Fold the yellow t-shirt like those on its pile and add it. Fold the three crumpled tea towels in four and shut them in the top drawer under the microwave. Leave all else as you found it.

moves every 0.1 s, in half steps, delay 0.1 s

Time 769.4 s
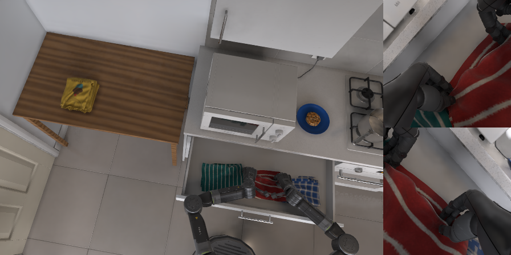C571 R643916310501600507492493599005t515533626i524556627m506552627r490540566l479539559e698856224 L602915316501600508464508407002t515464626i522447626m504448627r487446621l473449610e515868268

Rt502521494i497488496m499490495r500500499l500500499 Lt505458477i497524488m501513493
Rt504536486i495484493m498485491r500500497l500500497
Rt506545478i493479490m497480487
Rr500500497
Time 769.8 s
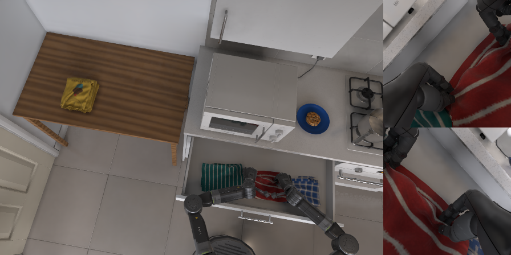C571 R643916310501600507492493599001t515534626i523551626m507550627r490540565l479539558e698856224 L602915316501600507464507407000t516461625i522447626m504448625r487453621l473451609e515868268

Rr500500497l501501498
Rl501501498
Rr500500497l501501498
R500498497r500500497l500500498
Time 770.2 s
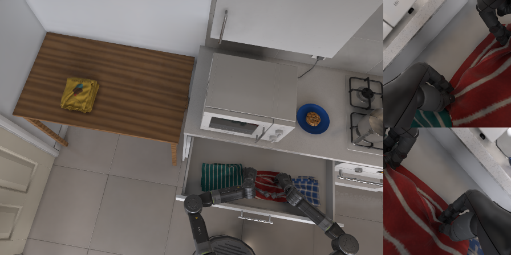C571 R643916310501600507492493599000t515535626i525550626m507550627r490540561l479540555e698855224 L602915316501600507464507407000t516461625i522446627m505448626r487453621l473451609e515868268

R500492497503500500500l500500498 L498494499503500500500
R500484497r500501498l500500498 L498488496e496490502
R499478494503500500500m497479486l500501498 L498480496504500498500
R499474494506500499500r500501498 L498474496506500499500m500512494
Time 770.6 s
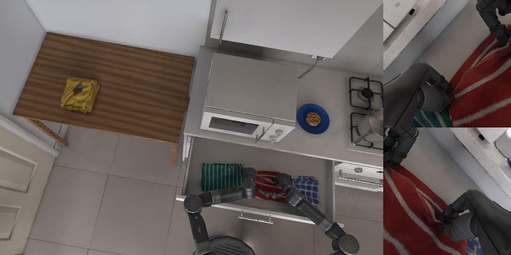C571 R643915310501600508492493599000t515535626i525549625m507551627r490540558l479540553e698855224 L601915316501600508464508407000t516461625i522447627m505449626r487453621l473451609e515867268

R500470493506500499500r499501499 L498470493506500499500
R500470493506500499500r499501499l500501499 L498470493506500499500
R500472493r499502499 L498472493
R499474492504500501500 L498474493504500501500
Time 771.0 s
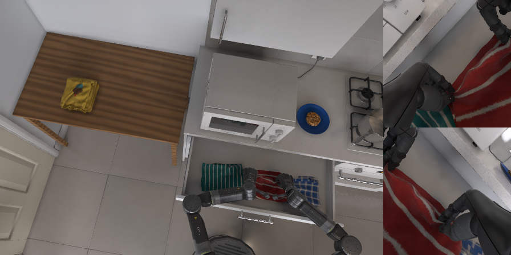C571 R643909309502599511492489599000t515535626i525549625m507551627r490541557l478542551e700853222 L601909315502599511464511407000t515458624i523446627m504454623r487453621l473451609e513865268

R499478492 L498478493
R500482493503500500500e502488497 L498480493503500500500
hold
R500494497 L500494497
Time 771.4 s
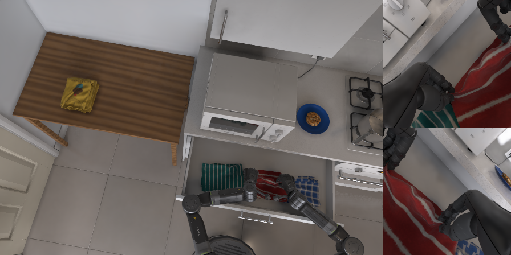C571 R643905308502599513492487599000t515535626i525549625m507551627r490543556l478542551e701851221 L601905314502599513464513408000t515458624i523446627m504455623r487453621l473451609e513864268

hold
hold
hold
hold
R499490502501500498500 L500490500
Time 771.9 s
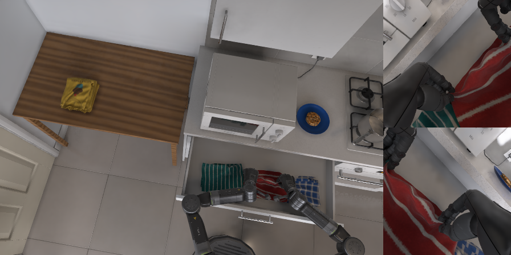C571 R643905308502599513492487599000t515535626i525549625m507551627r490543556l478542551e701851221 L601905314502599514464513408000t515458624i523446627m504455623r487453621l473451609e513863268

R501484506503500500500 L499484504503500500500
R501480506503500500500 L501480506
R502484504503500500500 L501484506503500500500
R500486503503500500500 L502486504503500500500
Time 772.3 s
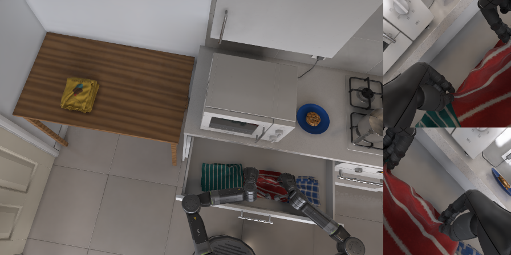C571 R644902309502599515492486599000t515535626i525549625m507551627r490543556l478542551e701850221 L601902315502599515464515408000t515458624i523446627m504455623r487453621l473451609e513862268

R499492502503500500500 L500490503503500500500
R500496500503500500500 L500496500503500500500
R500502497503500500500 L500502497503500500500
R499510494 L499512494
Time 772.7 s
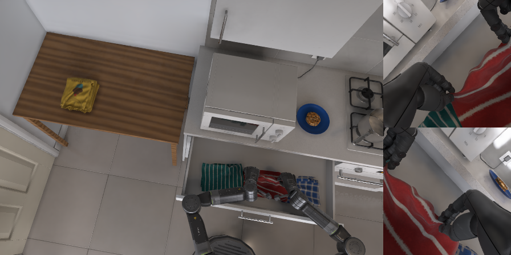C571 R644901310502599517492484598000t515535626i525549625m507551627r490543556l478542551e701850221 L601901316502599517464516408000t515458624i523446627m504455623r487453621l473451609e513862269

R498518493 L498516493
R499520492 L498520493
R499518492 L499518492
R498516489497500500500 L499516487497500500500
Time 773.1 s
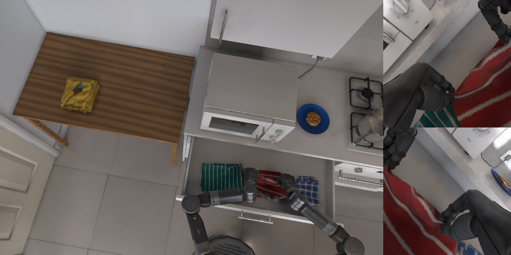C571 R644905308503599517492483598000t515535626i525549625m507551627r490543556l478542551e701852221 L601905315502599517464517408000t515458624i523446627m504455623r487453621l473451609e512864268

R499514484 L497514483
R499512482497500500500 L496514482497500500500t506462479
R497512480497500500500 L497514480497500500500e496500499
R496512482497500500500 L497512483497500500500
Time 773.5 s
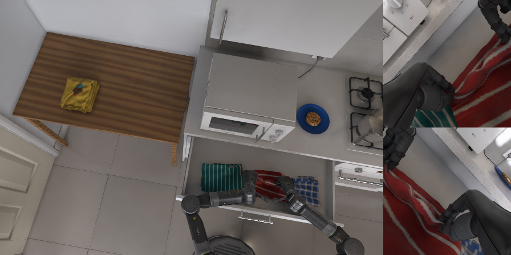C571 R643908306502599515492485599000t515535626i525549625m507551627r490543556l478542551e702853220 L600908312502599515464515408000t515458624i523445627m504455623r487453621l473451609e512866268

R496514485494500501500 L498510486496500502500i496526488
R497512488494500501500 L497512488494500501500
R498510489494500501500e499496502 L498512489493500500500
R497510490494500501500 L497510490493500500500t506463479
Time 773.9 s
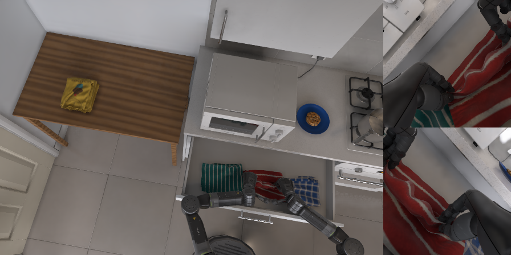C571 R643911303502599512492489599000t515535626i525549625m507551627r490543556l478542551e702854220 L600911309501599512464512408000t514458624i522445627m504455623r487453621l473451609e511866268

R499508492494500501500 L499508492494500501500
R499510492494500501500 L499508492496500502500
R500508493494500501500 L500508493496500502500
L498504496497500500500
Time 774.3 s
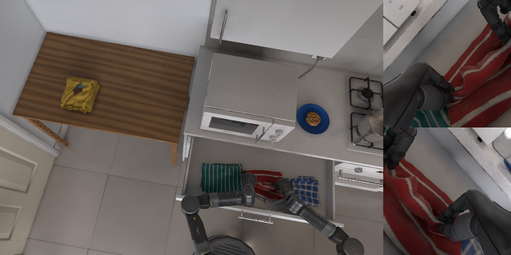C571 R642913301501600508492492599000t515535626i525549625m507551627r490543556l478542551e702854220 L600913307501600508464508407000t514458624i522445627m504455623r487453621l473451609e512867267

hold
R498500499
hold
hold
R500500503 L499500502497500500500
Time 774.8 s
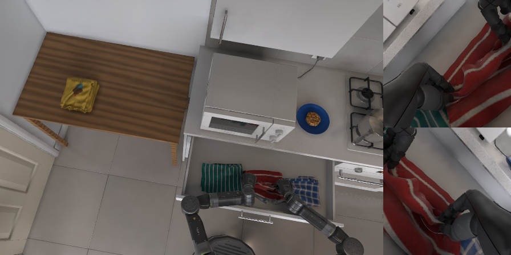C571 R642914301501600507492494599000t515535626i525549625m507551627r490543556l478542551e702854220 L600914307501600507464507407000t514458624i522445627m504455623r487453621l473451609e511867267

R501500506497498500500 L501502506
R501502506494498501500 L502502507494500501500
R501502508494500501500 L501504508494500501500
R501502508494500501500 L500502510494500501500
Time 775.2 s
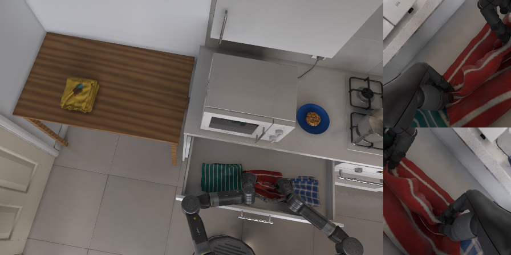C571 R643914302500600505491495600000t515535626i525549625m507551627r490543556l478542551e701854221 L600914308500600505464505407000t514458624i522445627m504455623r487453621l473451609e512867268

R501502508 L500502510
R500500510497500500500 L500500510497500500500
R502500511 L500500510
R503498512 L499500512
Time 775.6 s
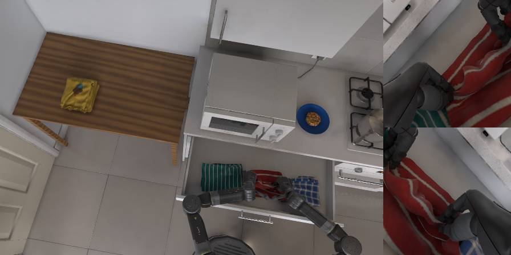C571 R643915304500600501492499600000t515534626i525549625m507551627r490543556l478542551e700854222 L600915310500600501464501407000t514458624i522445627m504455623r487453621l473451609e513867268

R503498512 L501500513
R502498511498500499500 L501500513500500500500
R503500512 L501500513
R502498511 L502500511499500502500
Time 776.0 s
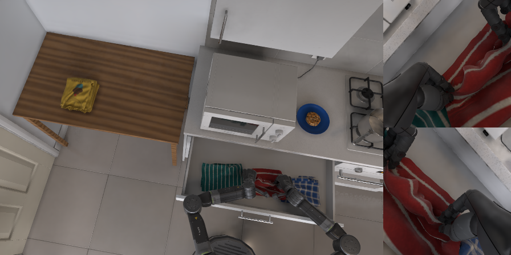C571 R643915307500600501492499600000t515534626i525549625m507551627r490543556l478542551e698854224 L600915313500600501464501407000t514458624i522445627m504455623r487453621l473451609e514867268

R502498511 L502500511
R501498506500500500500
hold
hold
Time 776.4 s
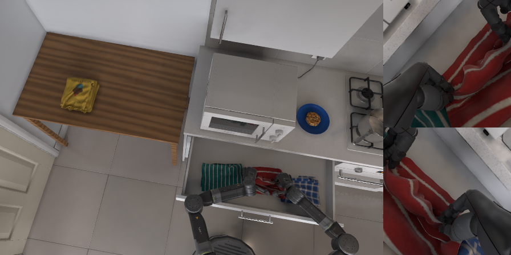C571 R644915309500600500492500600000t515534626i525549625m507551627r490543556l478542551e697854225 L601915315499600500464500407000t514458624i522445627m504455623r487453621l473451609e516867269

R500494500 L498494499501500498500
R500488500503500500500 L498488499503500500500
R502482501506500499500 L497484500506500499500
R503482500506500499500 L499482502
R502484501506500499500 L499484502506500499500
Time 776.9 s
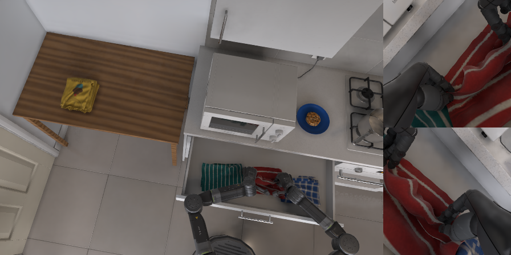C571 R644913309500600502492498600000t515535626i525549625m507551627r490543556l478542551e698854224 L601913315500600502464502407000t514457624i522445627m504455623r487453621l473451609e515866269

R500488503506500499500 L500488503506502499500
R499492504 L501492506506502499500
R500494507503500500500e495494504 L502494507
R500496510503500500500 L501496508503500500500
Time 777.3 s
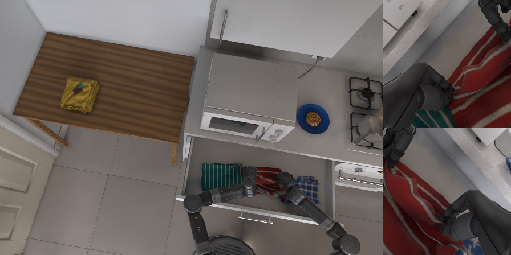C571 R644911310501600505492495600000t515535626i525549625m507551627r490543556l478542551e698853224 L601911317500600505463505407000t514457624i522445627m504455623r487453621l473451609e515866269

R502496511504500501500 L500498510503500500500
R502500511503500500500 L502500511503500500500
R503498512503500500500 L503498512503500500500
R502498511503500500500 L502496511503500500500
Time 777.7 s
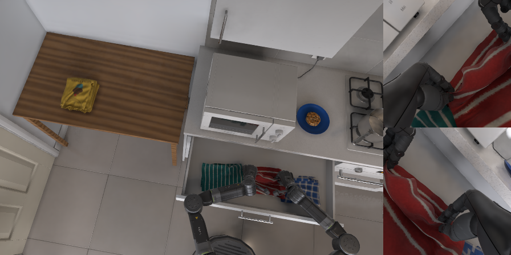C571 R644911313501600507492493599000t515535626i525549625m507551627r490543556l478542551e697853225 L601911319501600507463507407000t514457624i522445627m504455623r487453621l473451609e516865269

R501498508503500500500 L500496510
R501498506 L500498507
L499498502501500498500
hold
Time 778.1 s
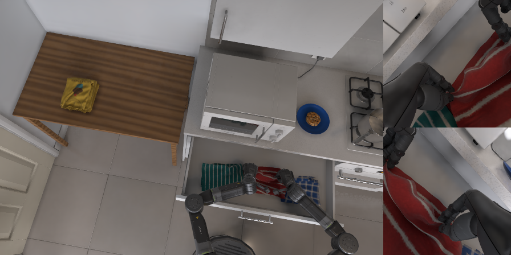C571 R645911315501600508492492599000t515535626i525549625m507551627r490543556l478542551e696853226 L602911322501600508463508407000t514457624i522445627m504455623r487453621l473451609e516866269

hold
R498500493 L499500494
R497502490497500500500 L500502490497500500500
R498504486 L499504487e499494502
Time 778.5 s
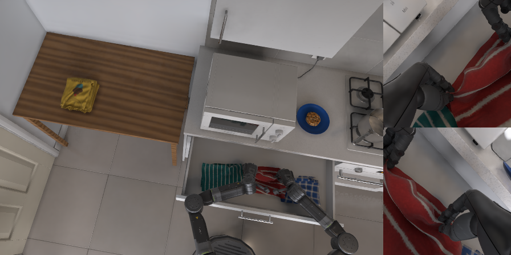C571 R645911315501600508492492599000t515535626i525549625m507551627r490543556l478542551e696853226 L601911321502600509463509407000t514457624i522445627m504455623r487453621l473451609e516866269

R498504486496500499500 L501504486496500502500e502494501
R498506486494500501500 L498506486493500502500
R497506488490500503500 L499506484490500500500
R498508486486500502500 L498510486487500501500
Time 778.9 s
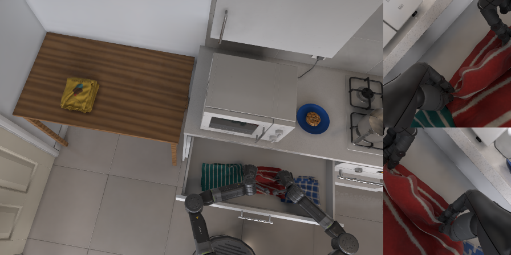C571 R644912313501600505492495600000t515535626i525549625m507551627r490543556l478542551e697854225 L601912319500600505463505407000t514457624i522445627m504455623r487453621l473451609e516865269

R497508488486500502500 L498508489486500502500
R497508490487500501500 L499508492488500503500
R499508492489500502500 L499506492489500502500
L499504494
